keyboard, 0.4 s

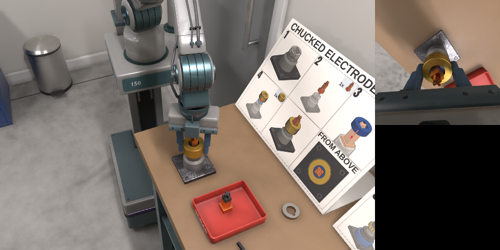R 11 630 549, 0 100 -1, 99 0 -12, 52. Base. Camera 712, 0 71 70, 100 1 0

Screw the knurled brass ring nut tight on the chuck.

> e46 x14
